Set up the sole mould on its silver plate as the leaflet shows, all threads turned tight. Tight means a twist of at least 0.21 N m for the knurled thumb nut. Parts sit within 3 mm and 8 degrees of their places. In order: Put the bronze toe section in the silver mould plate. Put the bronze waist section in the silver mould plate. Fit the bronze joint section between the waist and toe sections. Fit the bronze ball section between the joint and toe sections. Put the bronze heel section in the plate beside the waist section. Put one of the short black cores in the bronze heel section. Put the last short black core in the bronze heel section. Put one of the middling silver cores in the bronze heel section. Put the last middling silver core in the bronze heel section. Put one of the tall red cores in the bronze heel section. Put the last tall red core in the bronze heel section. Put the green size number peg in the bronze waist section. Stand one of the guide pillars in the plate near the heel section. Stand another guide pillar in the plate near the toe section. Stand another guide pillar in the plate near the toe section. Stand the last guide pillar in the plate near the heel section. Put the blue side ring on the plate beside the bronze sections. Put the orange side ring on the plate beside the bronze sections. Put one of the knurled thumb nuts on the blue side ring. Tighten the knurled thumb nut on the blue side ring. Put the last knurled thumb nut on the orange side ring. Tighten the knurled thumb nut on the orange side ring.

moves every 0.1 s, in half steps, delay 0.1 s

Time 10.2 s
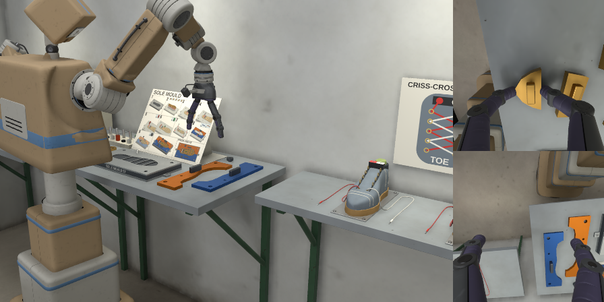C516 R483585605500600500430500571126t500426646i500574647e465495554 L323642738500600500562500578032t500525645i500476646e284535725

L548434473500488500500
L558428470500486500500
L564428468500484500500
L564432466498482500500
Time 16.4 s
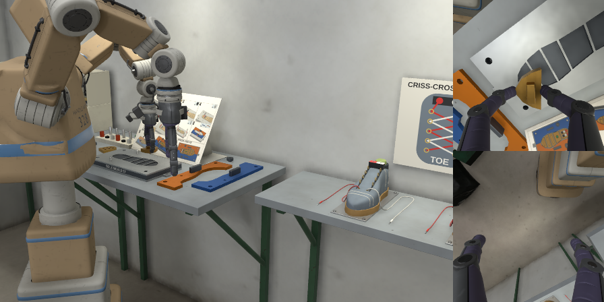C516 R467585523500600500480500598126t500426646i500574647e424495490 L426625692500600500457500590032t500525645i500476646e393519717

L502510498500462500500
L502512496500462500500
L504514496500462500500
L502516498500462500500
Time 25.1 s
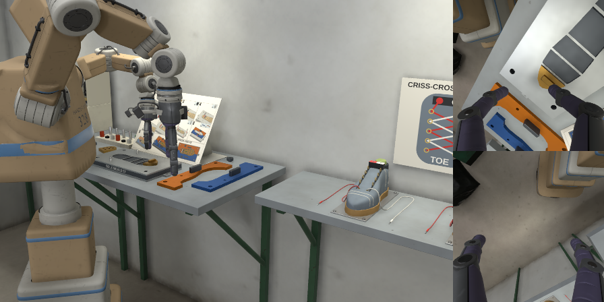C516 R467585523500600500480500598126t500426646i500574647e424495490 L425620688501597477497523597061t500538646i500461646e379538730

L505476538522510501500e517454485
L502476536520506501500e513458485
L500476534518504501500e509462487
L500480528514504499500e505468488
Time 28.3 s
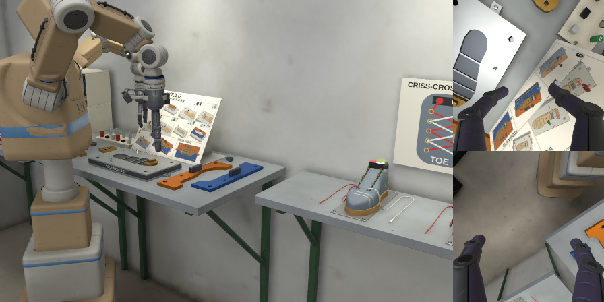C516 R451585572500600500479500598126t500426646i500574647e408496538 L409612750500600500505500600061t500538646i500461646e364525774

L498496496
L495494484500492500500
L486496473500484500500
L466520468500480500500
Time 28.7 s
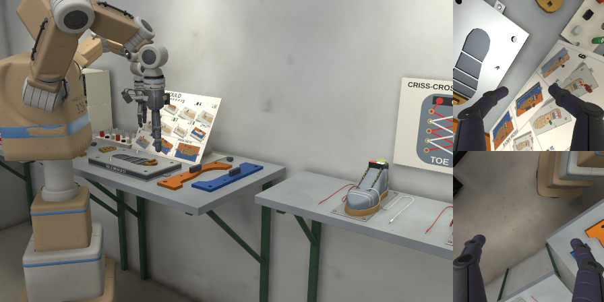C516 R451585571500600500479500598126t500426646i500574647e408496538 L409612748500600500501500600061t500538646i500461646e364525773

L444544474500480500500
L433550513500492500500
L436542556500510498500
L446532588500520500500
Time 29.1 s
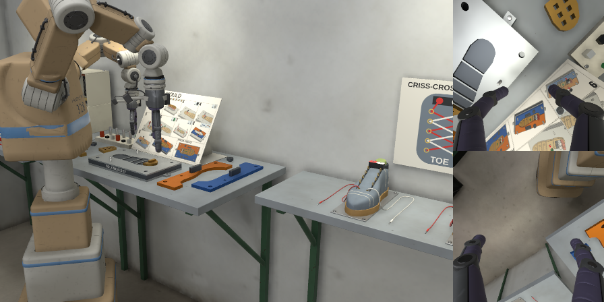C516 R451585571500600500479500598126t500426646i500574647e408496538 L396621750500600500495500600060t500538646i500461646e355534778

L463524603500526500500
L479518610500528500500e440542506
L491516611502526502500e470522502
L505512612504524500500
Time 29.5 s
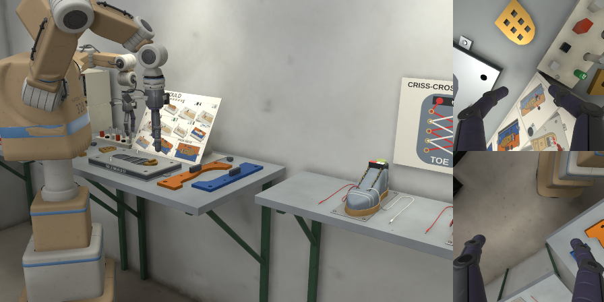C516 R451585571500600500479500598126t500426646i500574647e408496538 L391626772500600498513502599060t500538646i500461646e341545781

L514514613504522500500
L524514613504520500500e538488499
L532516612504518500500e560488498
L541518603504514500500e576496495
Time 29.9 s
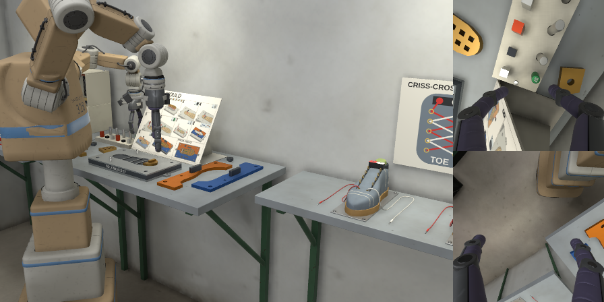C516 R451585571500600500479500598126t500426646i500574647e408496538 L394630792500600498525502597060t500538646i500461646e344544781

L546522593504510498500e591504488
L541524567504506498500e581514487
L529522540504504498500e559518488
L517512519e536514494
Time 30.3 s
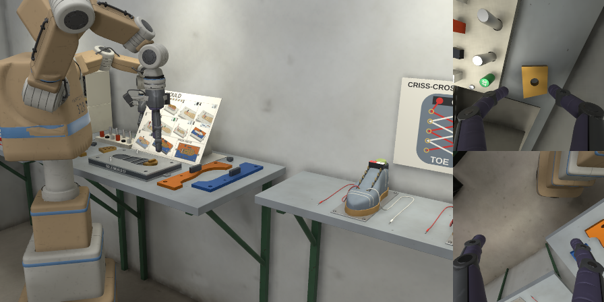C516 R451585571500600500479500598126t500426646i500574647e408496538 L402636810500600499531501595060t500538646i500461646e363546779

hold
hold
hold
hold
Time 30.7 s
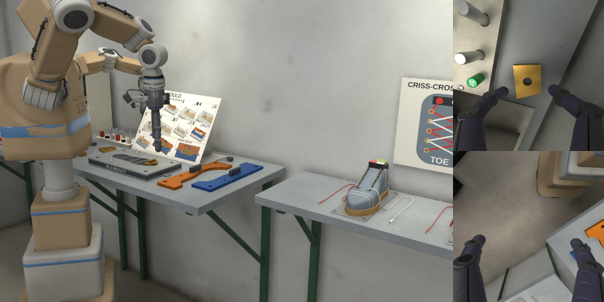C516 R451585571500600500479500598126t500426646i500574647e408495538 L403637811500600500532500595060t500538646i500461646e364547778

hold
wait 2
L496508496
L494522496
L494528496
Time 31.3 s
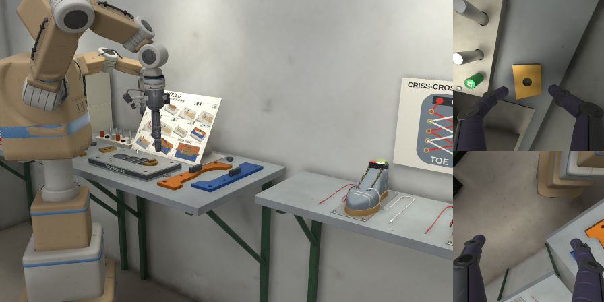C516 R451585571500600500479500598126t500426646i500574647e408495538 L403638811500600500532500595060t500538646i500461646e364547778

L496526496
L498518498
L498510498
L498504498
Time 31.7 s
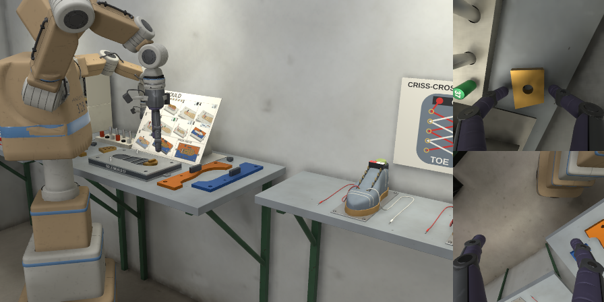C516 R451585571500600500479500598126t500426646i500574647e408495538 L402644811500600500532500595060t500538646i500461646e365550778

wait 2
L498496496
hold
Lt500495500i500505500
hold
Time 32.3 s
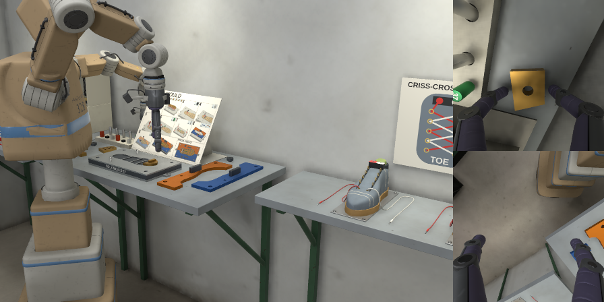C516 R451585571500600500479500598126t500426646i500574647e408495538 L402645811500600500532500595060t500538646i500461646e365551778

Lt500495500i500505500
Lt500495500i500505500
Lt500495500i500505500
Lt500495500i500505500
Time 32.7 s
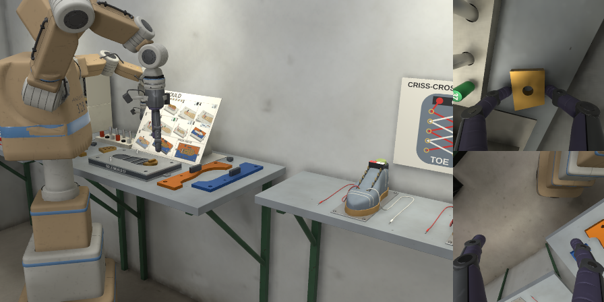C516 R451585571500600500479500598126t500426646i500574647e408495538 L402645811500600500532500595047t500532646i500468647e365551778

Lt500501500i500505500
Lt500495499i500507499
Lt500487497i500519495
Lt500478493i500529490
L498494498t500477492i500531488
L498482498t500476492i500533488
L498466496
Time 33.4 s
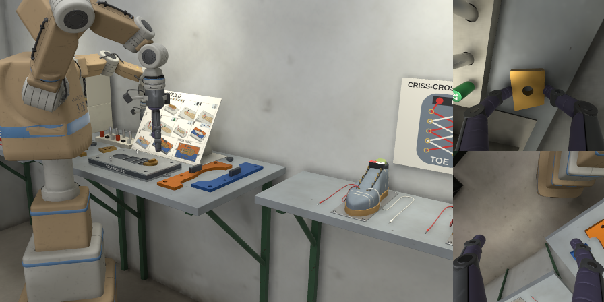C516 R451585571500600500479500598126t500426646i500574647e408495538 L402645811500600500532500595042t500529646i500470646e365551778

L498444496
L496424494500498500500
L491414491
L483418487500498500500
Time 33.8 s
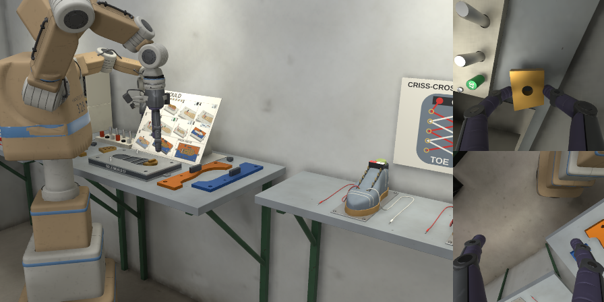C516 R451585571500600500479500598126t500426646i500574647e408495538 L402635811501600500531500595042t500529646i500470646e362546779

L479436485500498500500
L479454485500498502500
L487476489500498502500
hold
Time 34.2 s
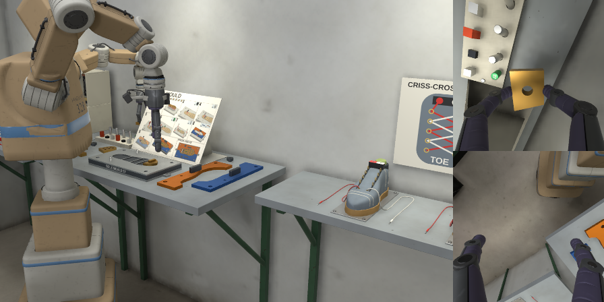C516 R451585571500600500479500598126t500426646i500574647e408495538 L399622809501600500530499595042t500529646i500470646e356542780

hold
L498494498
B499500501
B496499510
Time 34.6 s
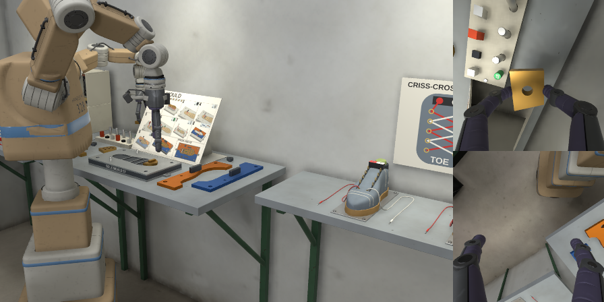C516 R451585571500600500479500598126t500426646i500574647e408495538 L398622808500600500529500596042t500529646i500470646e355542780

B489497526
B482495543
B476493557
B473492563
